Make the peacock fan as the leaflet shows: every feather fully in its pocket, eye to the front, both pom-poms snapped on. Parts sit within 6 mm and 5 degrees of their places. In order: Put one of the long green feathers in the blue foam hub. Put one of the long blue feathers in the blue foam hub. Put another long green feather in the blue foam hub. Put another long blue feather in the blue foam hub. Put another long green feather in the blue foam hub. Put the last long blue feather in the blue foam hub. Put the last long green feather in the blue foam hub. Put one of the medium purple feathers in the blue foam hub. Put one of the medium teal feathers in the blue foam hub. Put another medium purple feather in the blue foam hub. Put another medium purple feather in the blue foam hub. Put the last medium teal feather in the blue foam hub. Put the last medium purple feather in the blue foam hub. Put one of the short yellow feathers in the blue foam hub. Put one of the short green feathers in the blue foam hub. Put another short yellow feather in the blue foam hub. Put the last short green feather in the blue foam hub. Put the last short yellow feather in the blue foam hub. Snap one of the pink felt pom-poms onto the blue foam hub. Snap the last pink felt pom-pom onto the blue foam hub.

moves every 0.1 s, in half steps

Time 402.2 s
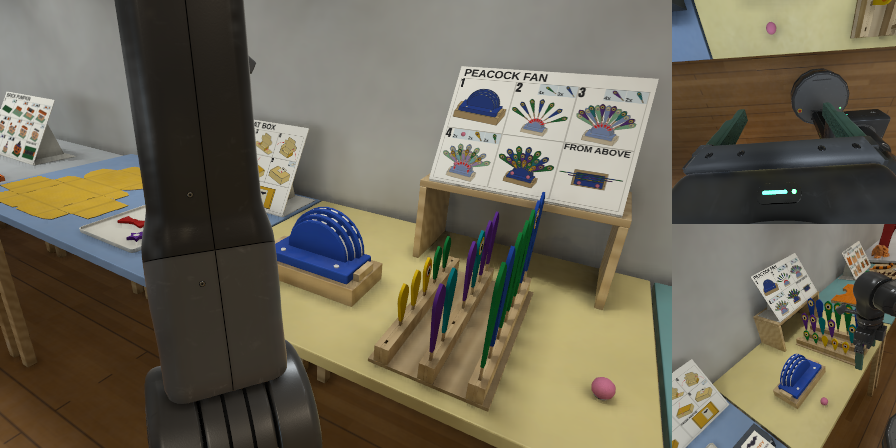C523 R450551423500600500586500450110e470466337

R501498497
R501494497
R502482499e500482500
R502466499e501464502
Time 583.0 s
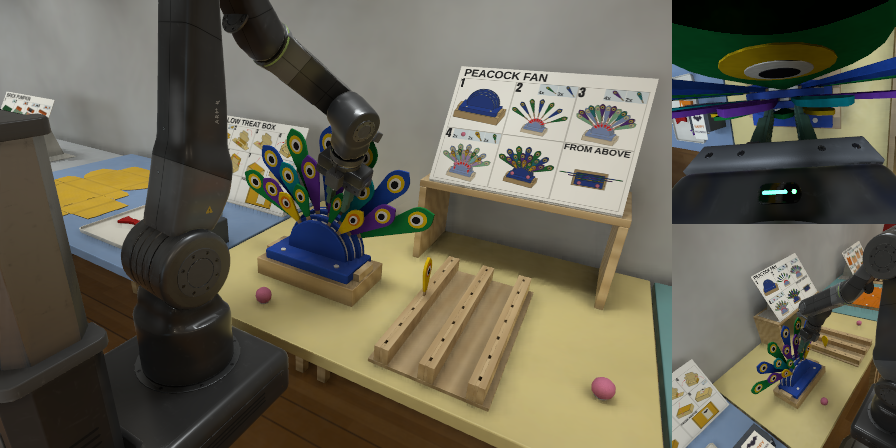C523 R502588483490589545580534451029e455472414

R498504501
hold
R498504501498500501512
hold
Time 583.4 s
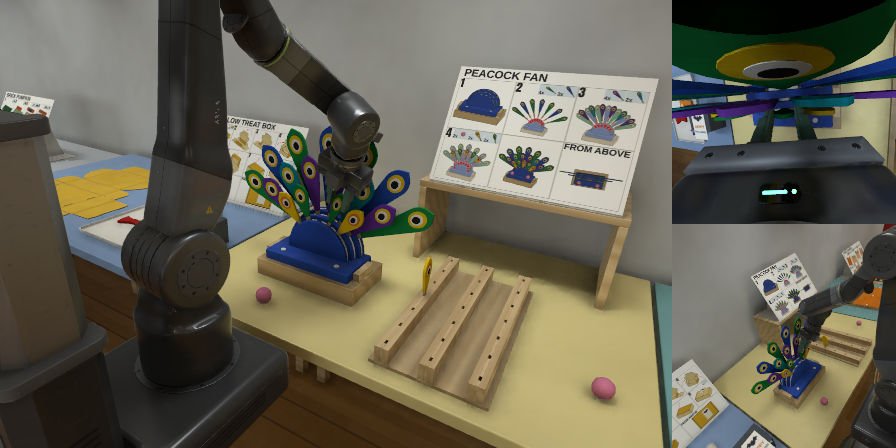C523 R502588483490589545580534450031e455472414

hold
hold
R499496498
R503476491
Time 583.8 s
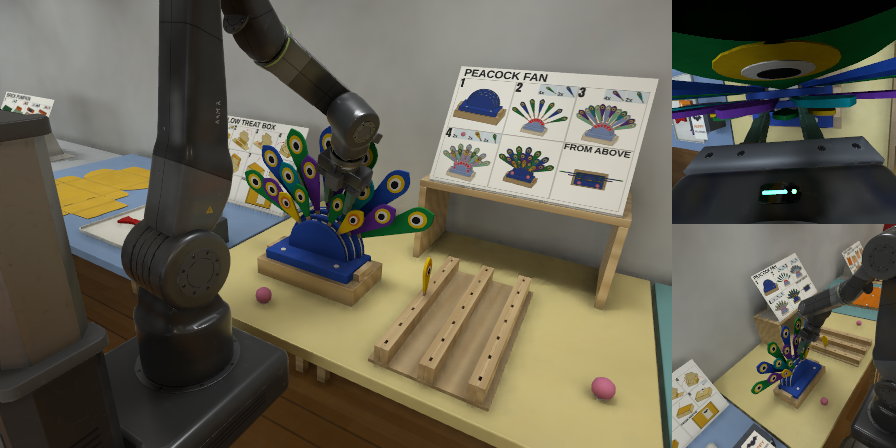C523 R502588483490589545580534450041e455472414

R511456480501496497500
R524452461503482491500
R537464443503466482500
R550482432502454479500
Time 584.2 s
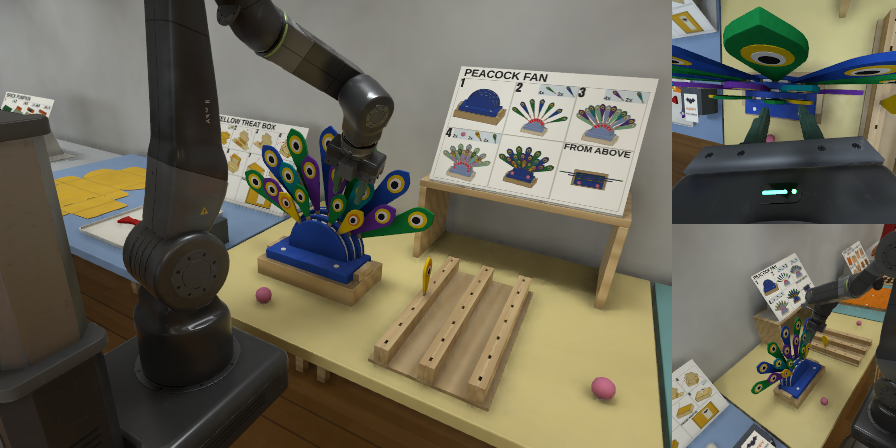C523 R508579473490589545590527466041e451471407

R562500430499448477500
R577516430494444481500
R588530431490440482513
R596540437491440484500
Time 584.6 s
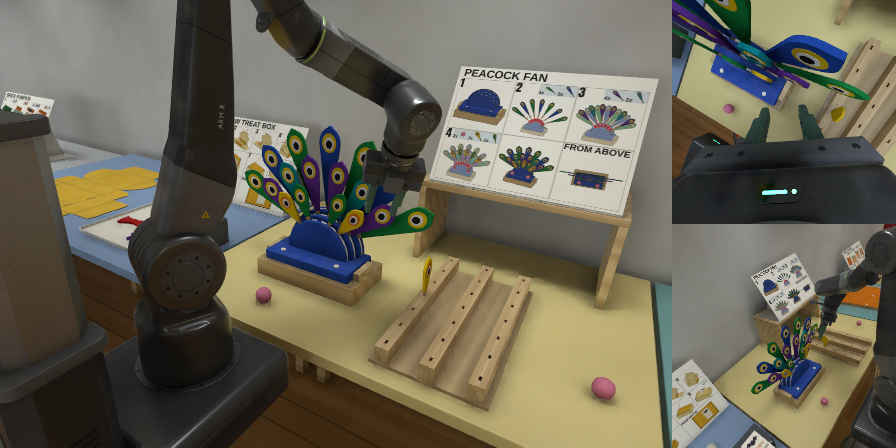C523 R526583459485592536599513507041e462473410

R594546444491438486500
R589548458492438488500
R583550470492436488500
R569550485493436490500
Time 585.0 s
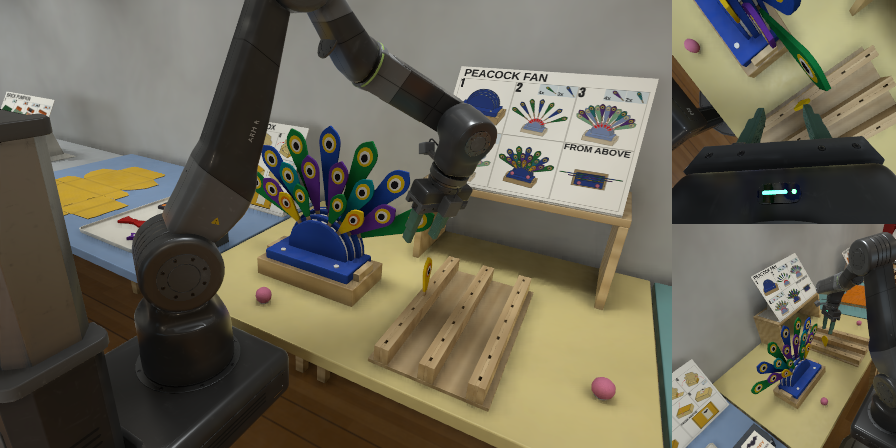C523 R545594451479595523586506551054e483481418

R553548496495436491500
R534544508501440491500
R515544516506448492500
R501548516506464494500
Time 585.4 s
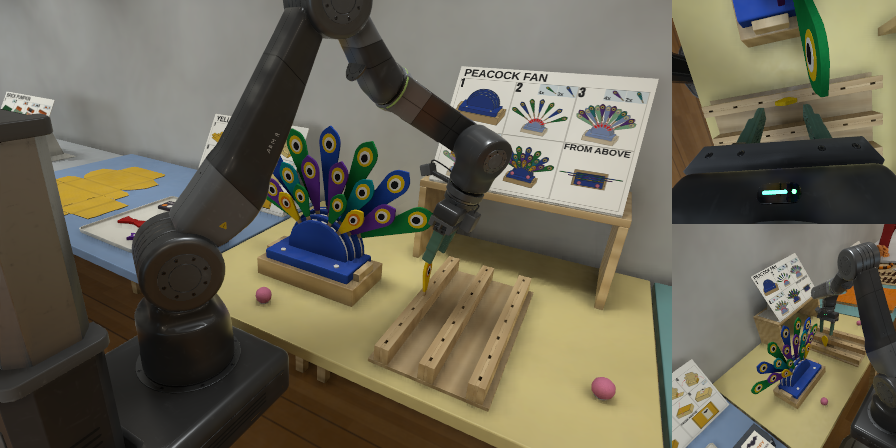C523 R552604453477596515557501582054e495488425

R493552513503480497500
R492546507
R493534504
R496516501
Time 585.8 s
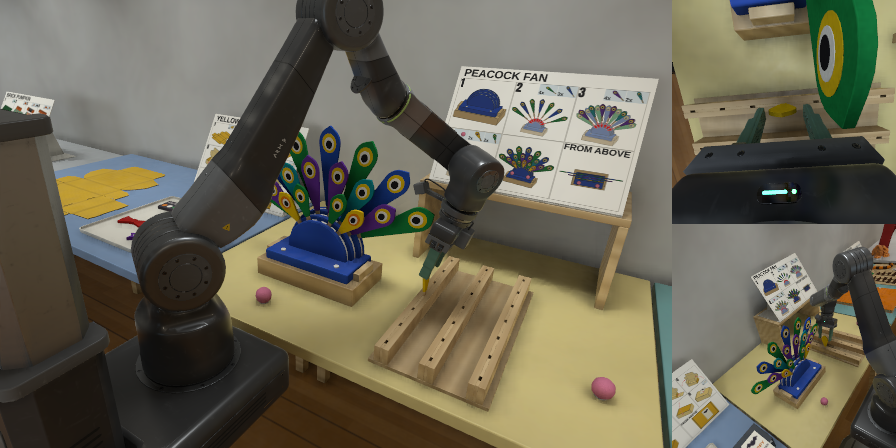C523 R551613454476596514553501585054e499492428

R496504499
hold
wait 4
R496498499
hold
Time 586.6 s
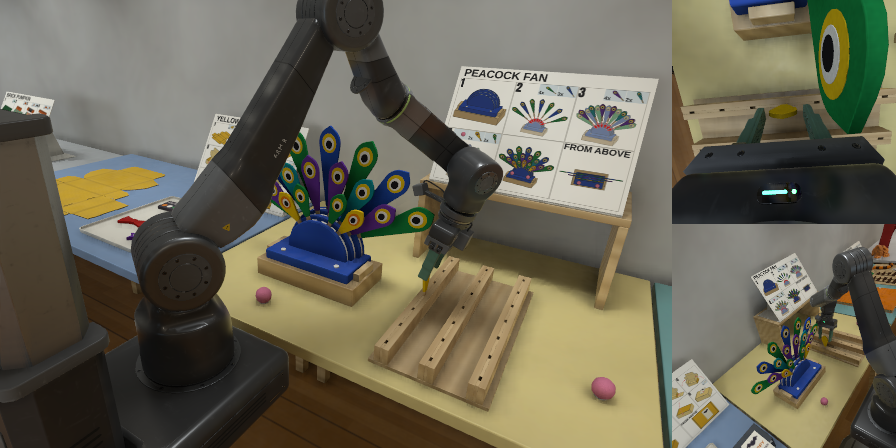C523 R550613454476596514553501585054e499492428

hold
R497498499
hold
R497498499502500499497
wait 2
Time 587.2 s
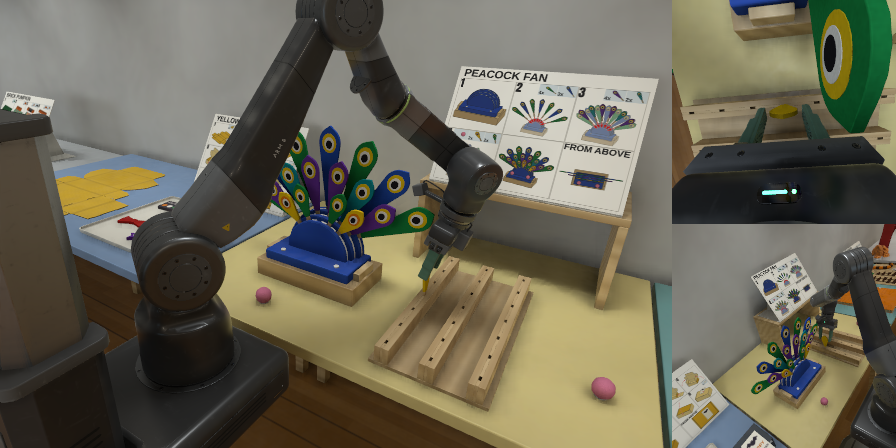C523 R550613454477596515553500585051e499492428

R497498499500500500497
hold
R497498499499500498497
hold
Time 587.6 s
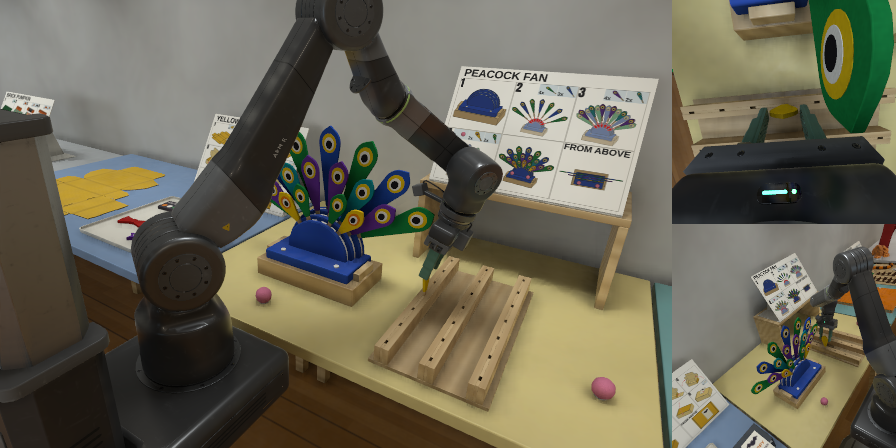C523 R550613454477596515553500585045e499492428

R498498501500500500497
hold
R497498499500500500497
hold
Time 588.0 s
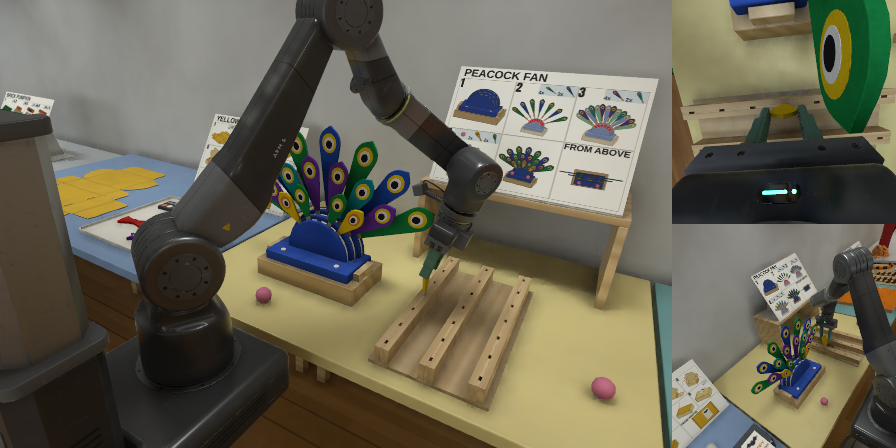C523 R550613454477596515553500585039e499492428

R497498499500500500497
hold
R497498499500500500497
hold
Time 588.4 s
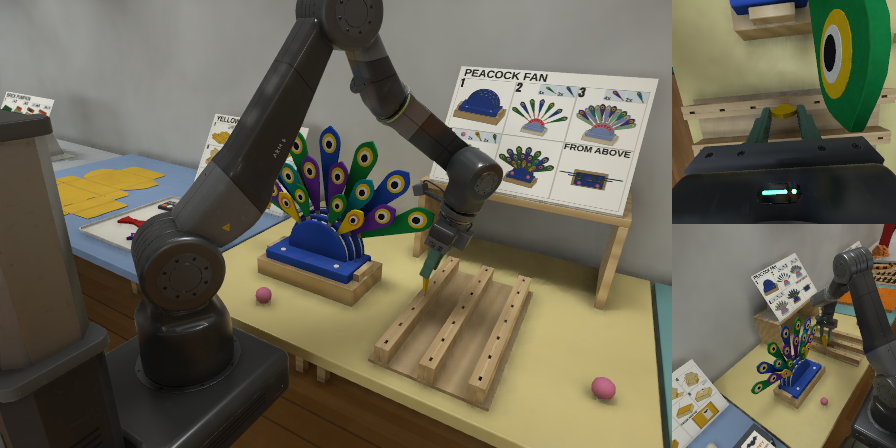C523 R550613454477596515553500585036e499492428

R497498499500500500497
R498498501500500500497
R498498501500500500497
R497488499500500500497
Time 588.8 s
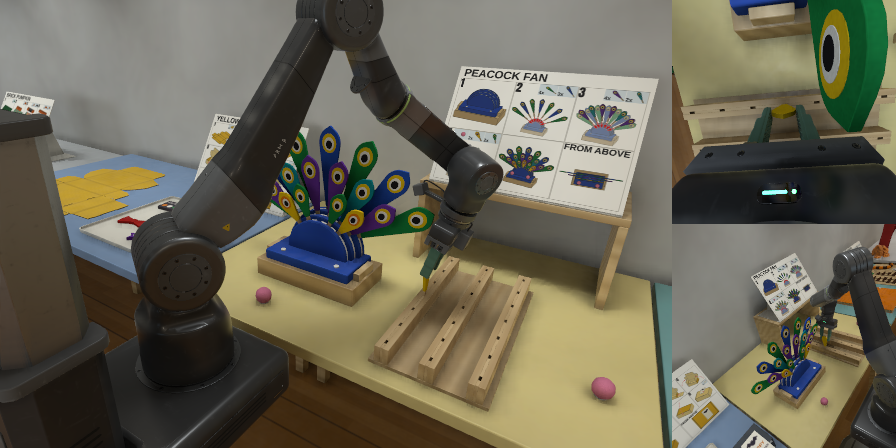C523 R550613454476596515553500585034e499492428

R497468499499500498497
R497452499499500498497
R496444499500500500497
R495450497500502500497
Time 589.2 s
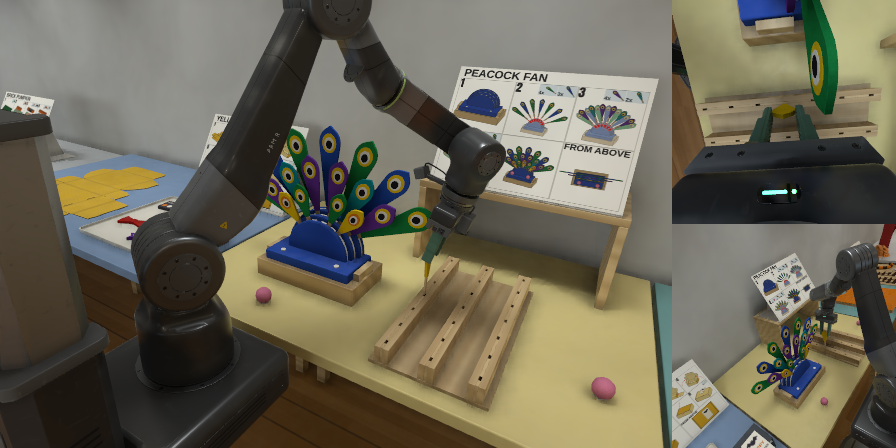C523 R550603454477596514553500585032e494489426

R491462490498508501500
R479480486495522504497
R463494482492536507500
R440494487490546507497
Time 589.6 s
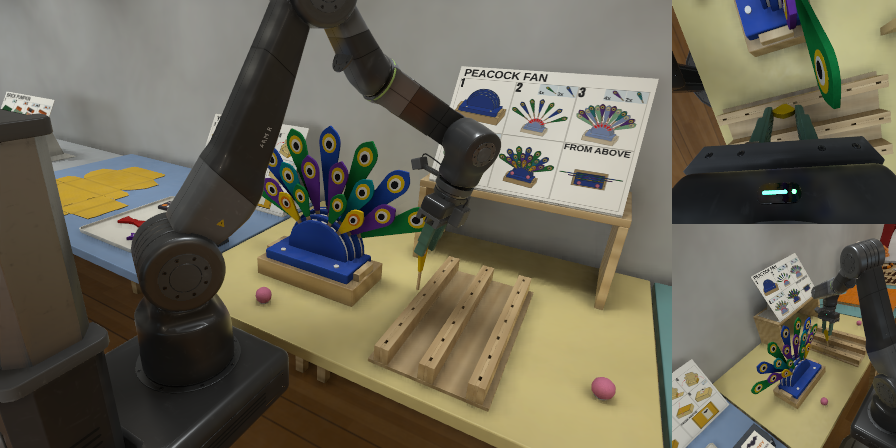C523 R545599451477596515569506572031e490485423

R416484499488554508500
R404472513486554509497
R401462524488548508500
R404454536489542505500
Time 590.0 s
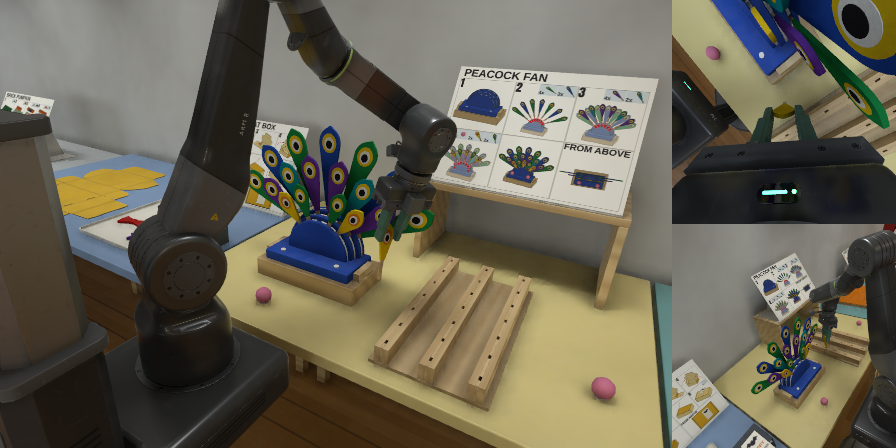C523 R524593454477596515590515540030e474478419

R409448543490540503497
R415446549494540500500
R420444554496540495500
R427444556498540492500
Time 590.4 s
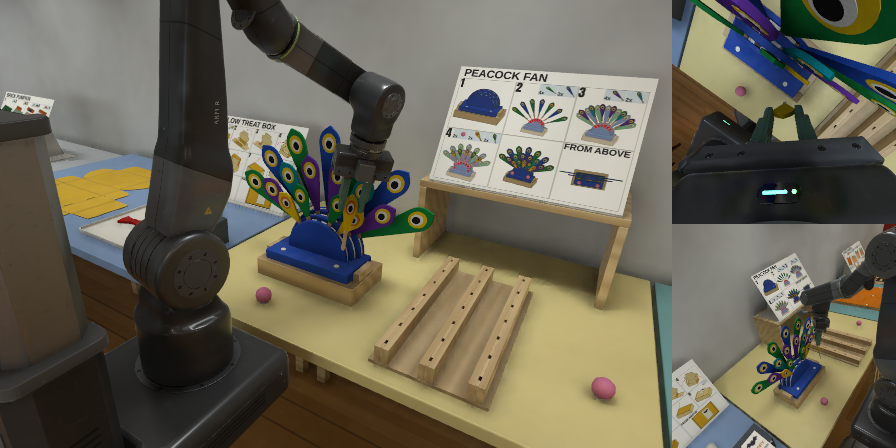C523 R506581465484597516598514511030e456472412

R434448558500540492497
R443452559501540491500
R451458559503540491500
R461466556503542491500
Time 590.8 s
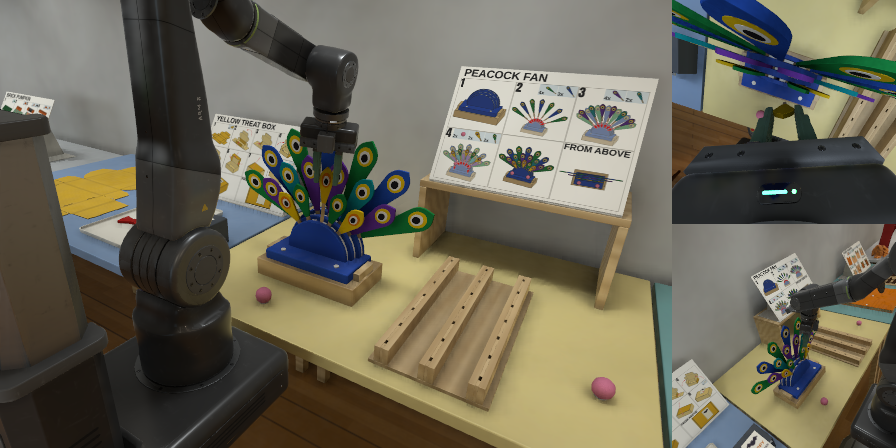C523 R494572478497598520598507480029e445470404

R470476553505544490500
R483490547507544489500
R493504538507540489500
R498518528508530491500
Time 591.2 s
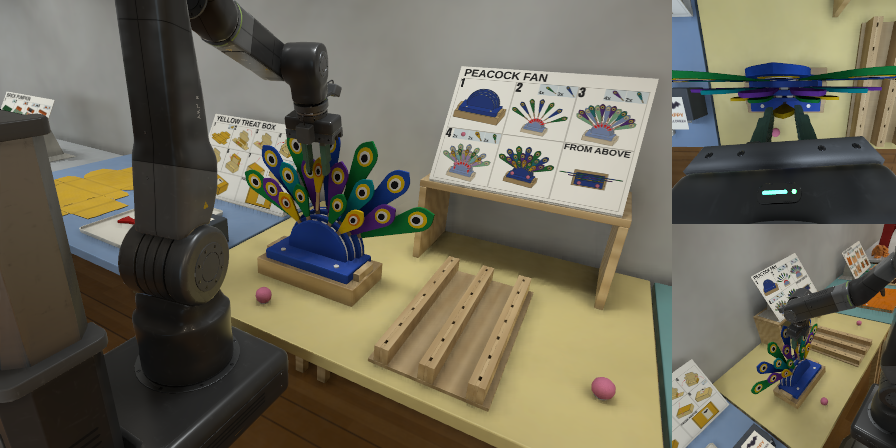C523 R491571487512597522588501452029e443470403

R502526514506516494500
R503522503503506497500
hold
hold
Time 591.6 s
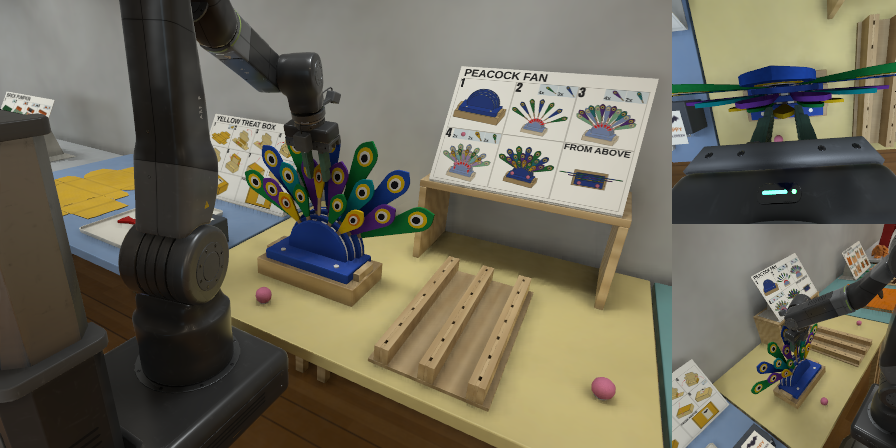C523 R492574488515596524585500448029e444471406

hold
hold
hold
R502502499
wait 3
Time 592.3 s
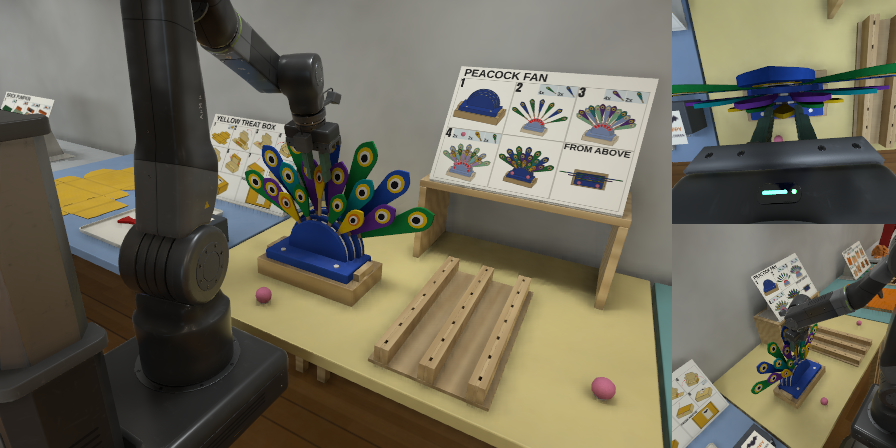C523 R492575488515596524585500448029e444471406

R499508498498500501500
R500516500496502501500
R500520500
R498522501
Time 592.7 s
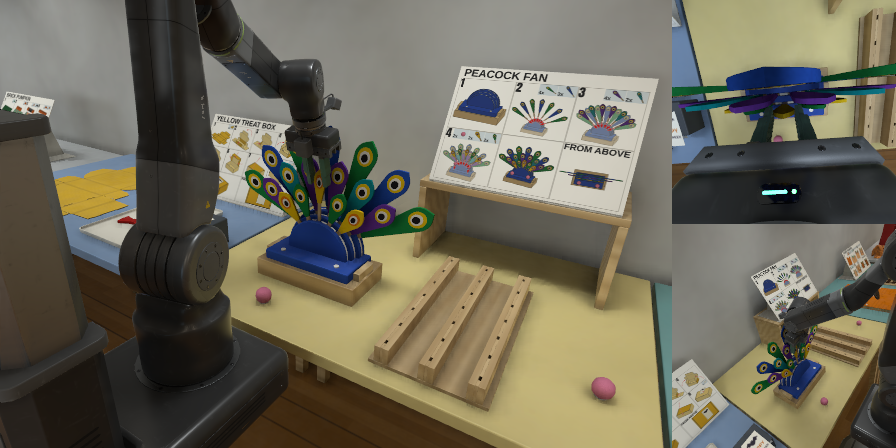C523 R492578488514597522585500447029e445471408

R498528501
R500534500
R501536497
R499530498
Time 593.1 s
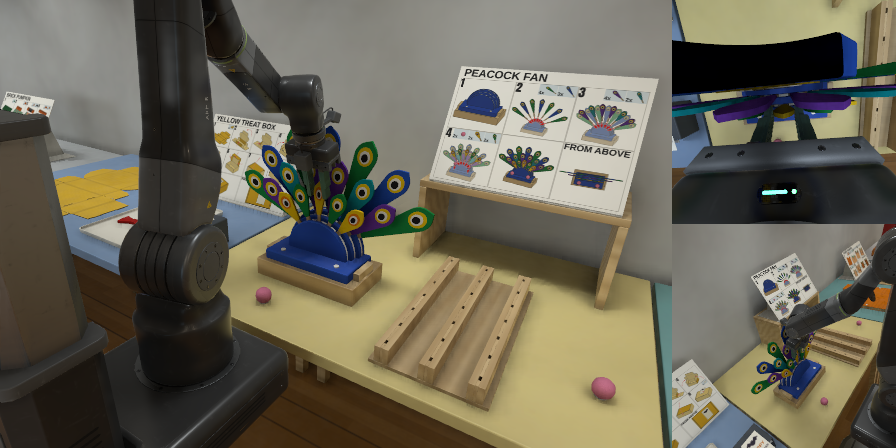C523 R492585488514597522585500447029e446471413

R499516498
hold
hold
R500504500498500501512
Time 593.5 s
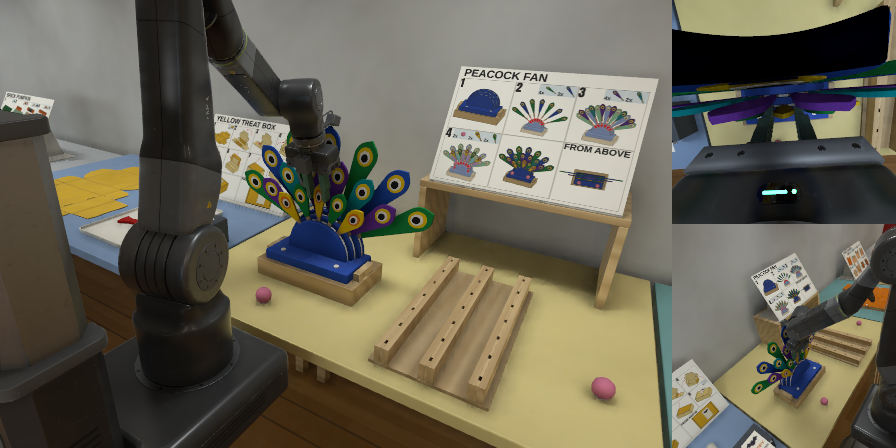C523 R492586488514596522585500447029e447472414

hold
hold
hold
R499496498
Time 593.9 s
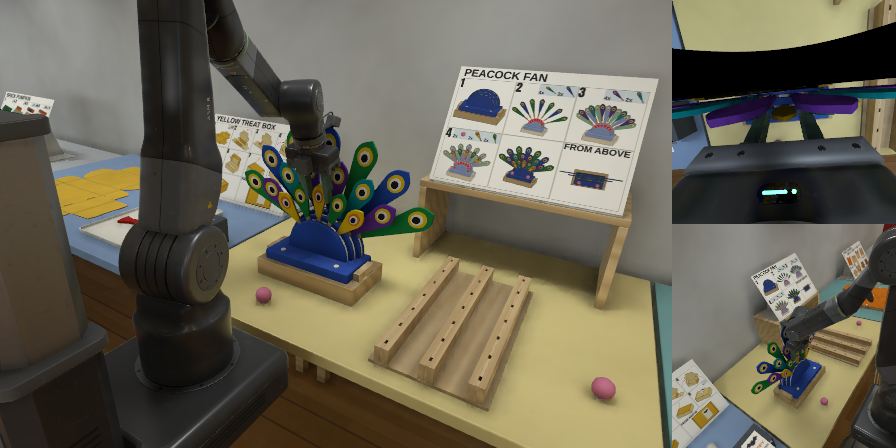C523 R492587488514597522585499447041e447472415

R499478496
R494462494
R486462488500506500500
R476474482501516502500
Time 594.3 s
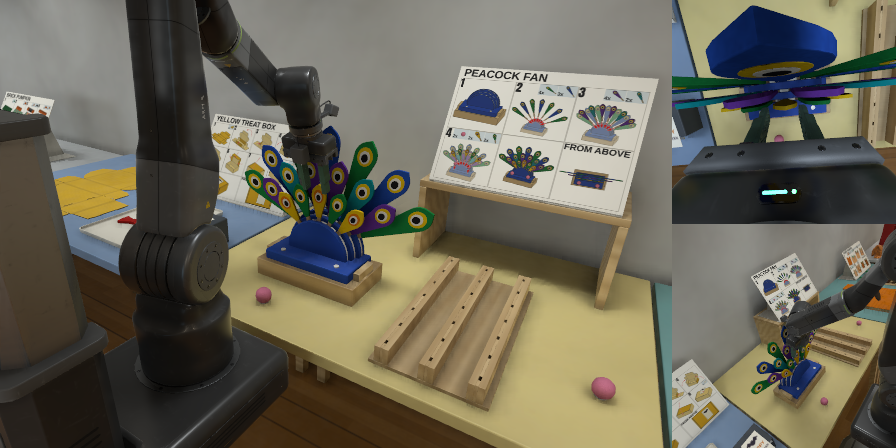C523 R490580487515597521583500444041e445471409

R465496473499530503500
R456514466499540503519
R455526455499544503500
R456532447499546503500
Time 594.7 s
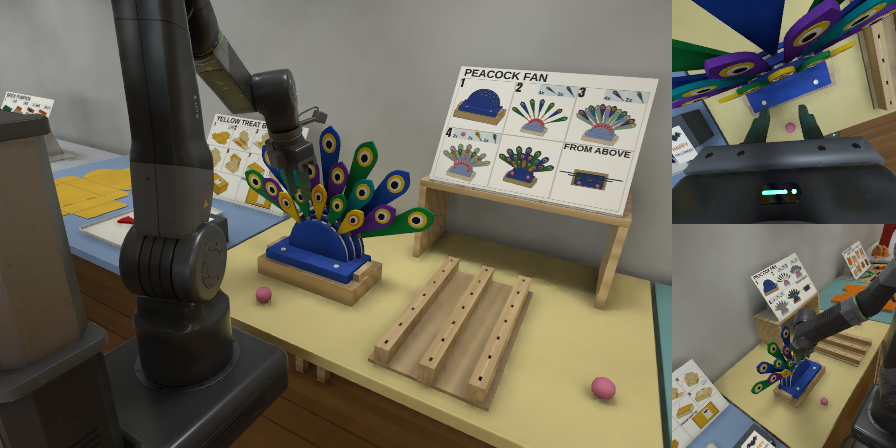C523 R480584478519597515563500422041e442470403

R460534439499548503500
R463532436500550500500
R465530435500550500500
R465532440500548500500
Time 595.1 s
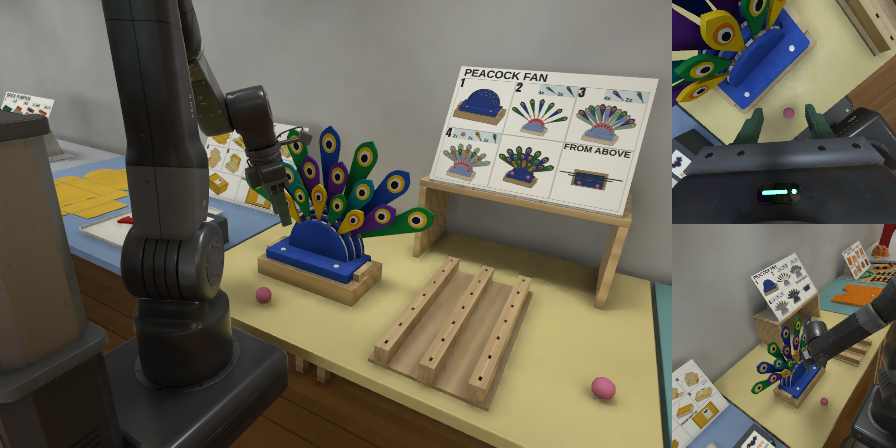C523 R472591464523597507530500405060e441470397

R462532445499542498500
R462532451501536497500
R467528462502524499500
R475522474500510500500
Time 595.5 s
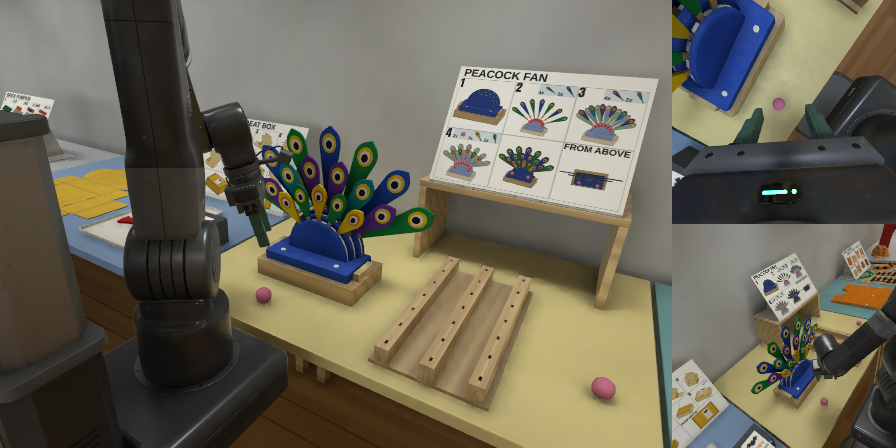C523 R465597455526597503508501400060e441470395

R486512488
hold
hold
R500500500
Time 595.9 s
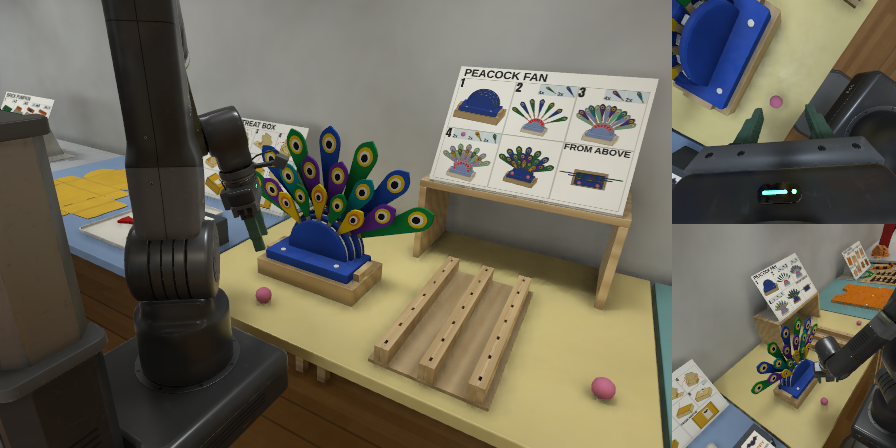C523 R464598454526597502508500400060e441470396

R500502500
R500510500e501510502
R500526500e500526500
R500540500e501538502
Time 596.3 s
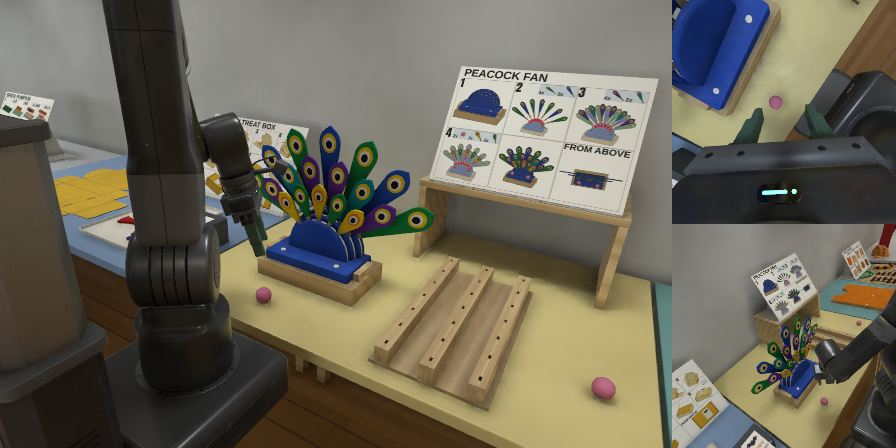C523 R464602454525597502508500400060e441473396

R500548500e499542509
R502548499e499542511
R500544500e499540504
R500534500e501540491
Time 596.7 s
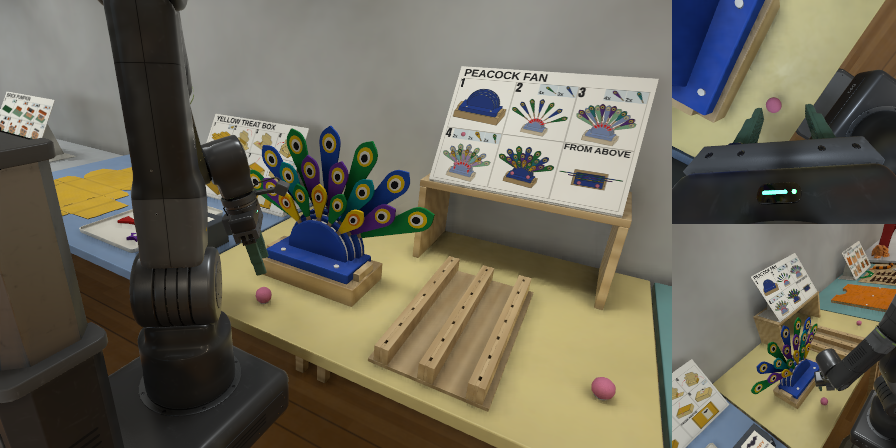C523 R464612454525597502508500400060e441482398

R500518500e502532480
hold
hold
hold
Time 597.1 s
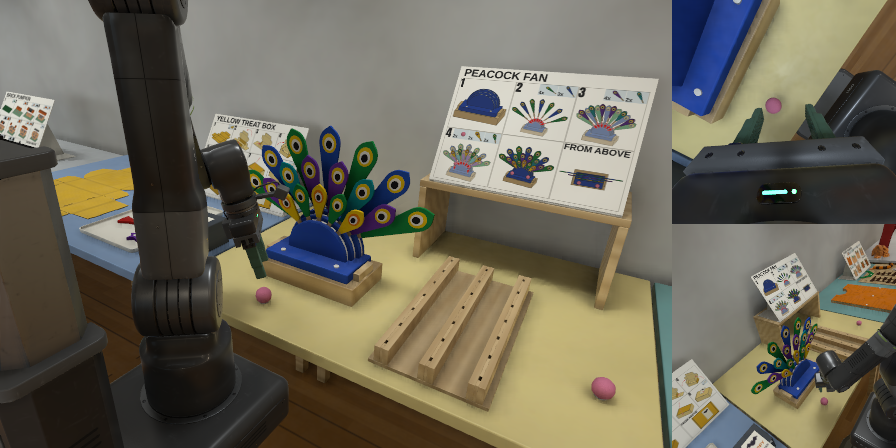C523 R464614454525597502508500400060e441486395

hold
R498502507501512502500
R494506514501524502500
R492512521501534502500
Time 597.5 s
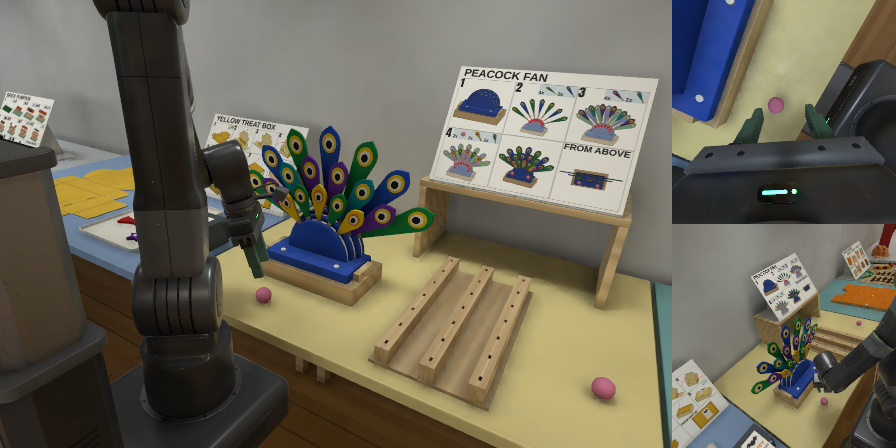C523 R463615456525597500496501400060e441486399

R491516524499544503500
R490520522499550503500
R492522521501550502500
R495522516500544500500
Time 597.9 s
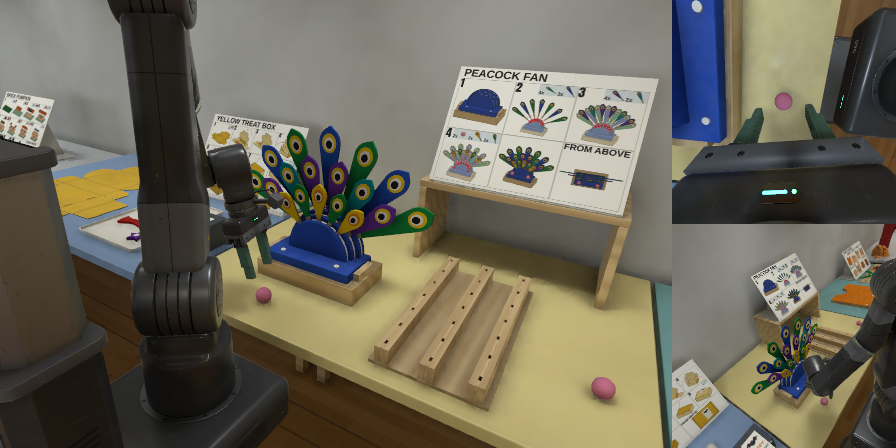C523 R461619461521597491461500408060e439487412

R497524509500536500500
R499528503500524500500
R502528499500512500500
R503518497
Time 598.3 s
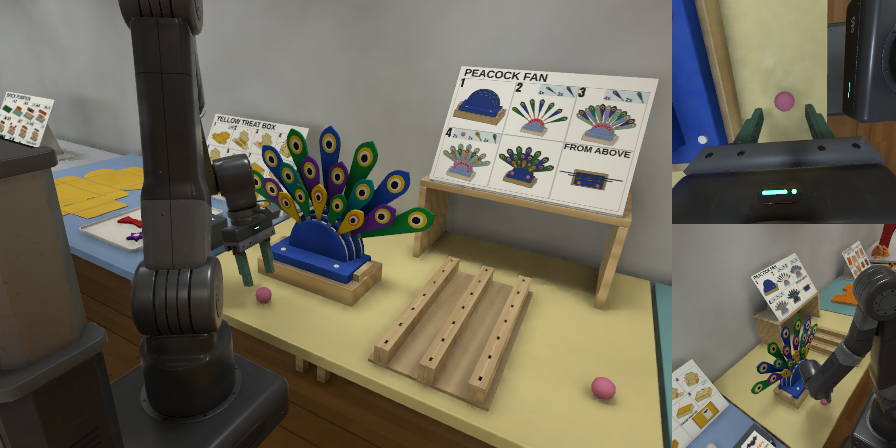C523 R461625462520597487447500415060e438489423

hold
hold
hold
R503514497
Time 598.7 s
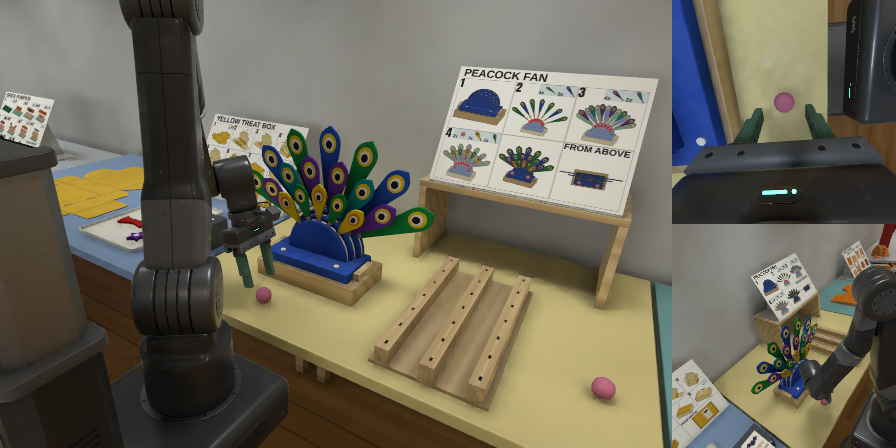C523 R461625461520597487447500415060e438489423

R505530496
R507538496
R507538496
R505532494
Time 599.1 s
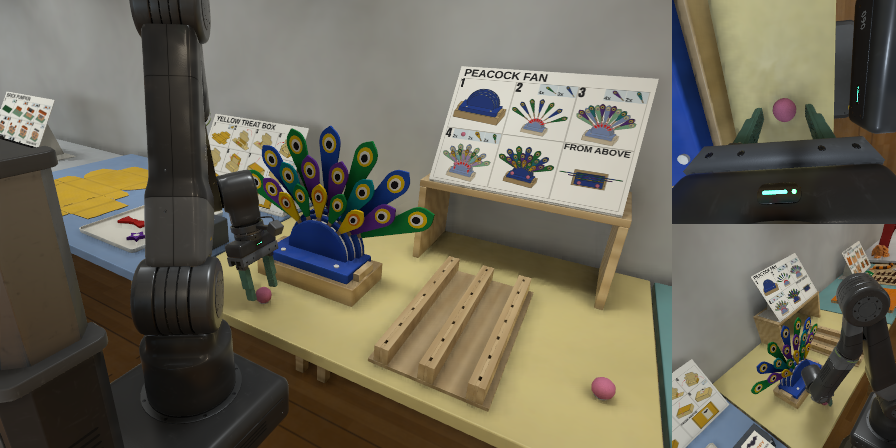C523 R462633460520597487447499415060e438492433

R503524495
R503512497
hold
hold
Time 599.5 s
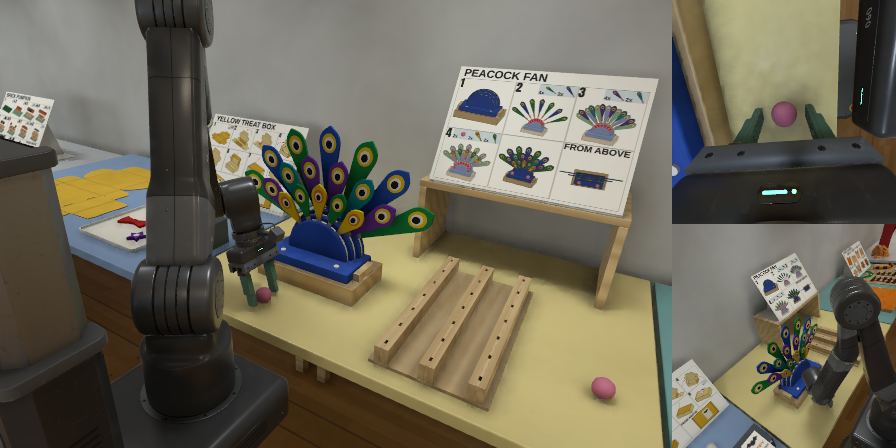C523 R463636460520597487447500415060e438493437

R499498498499500498460
R499500498499500498460
R500500500500500500460
R502500499500500500460
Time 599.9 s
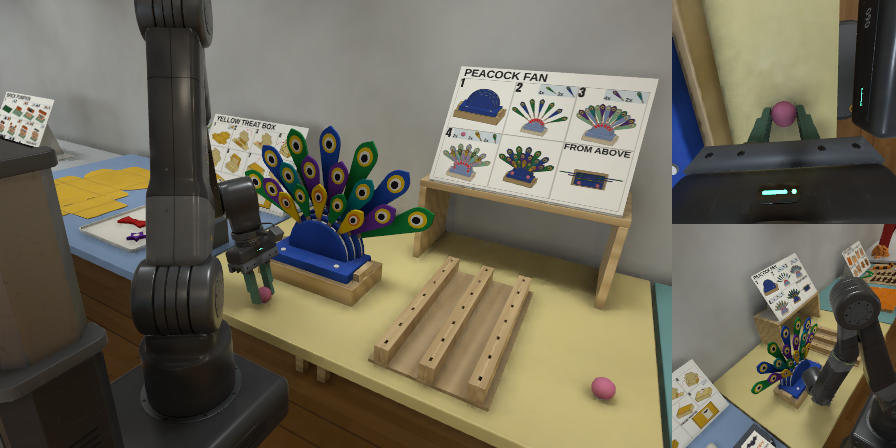C523 R463636460521597487447500415033e438493437

R502498499500500500490
R499500498500500500490
R500500500500500500490
R500500500500500500490
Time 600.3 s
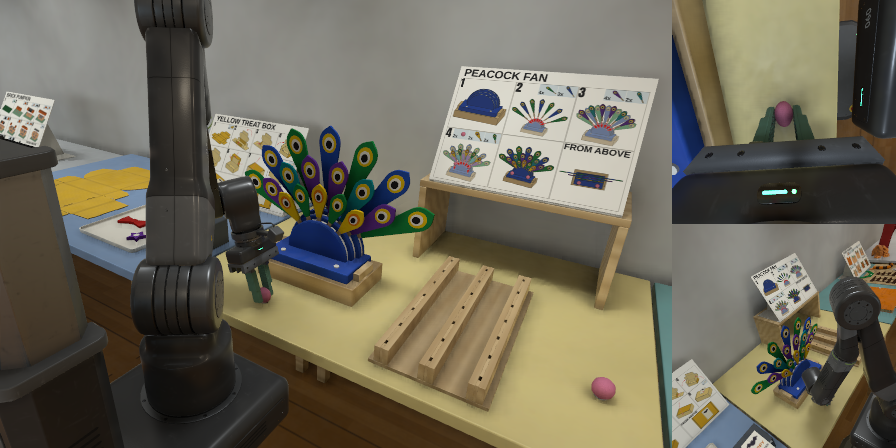C523 R463636460521597487447500415023e438493437

R501498497500500500490
R501498497500500500490
R500500500500500500490
R500500500500500500490
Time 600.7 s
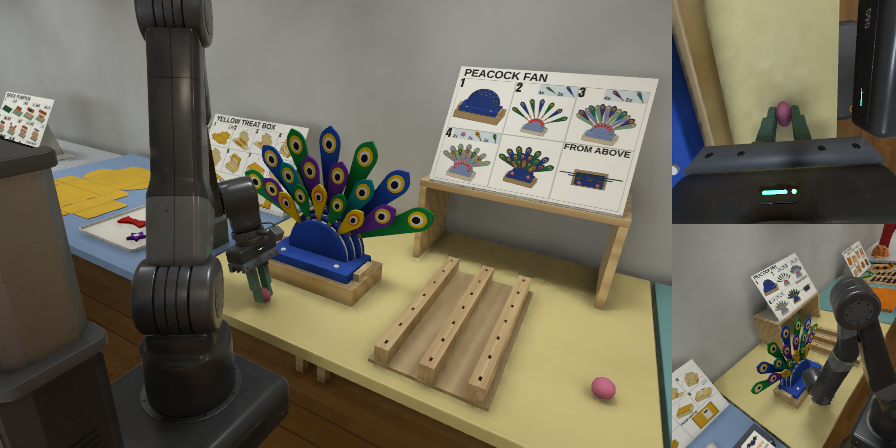C523 R463636460521597487447500415020e438493437

R500500500503500501490
hold
R501500497500500500500
hold
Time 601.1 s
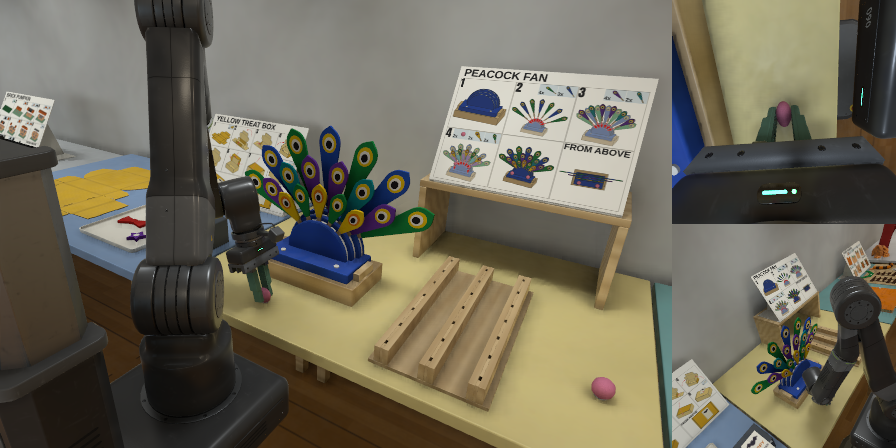C523 R463636460520597487447500415020e438493437

R500496500
R501476502500496500500
R504456505501490502500
R507446515501472504500
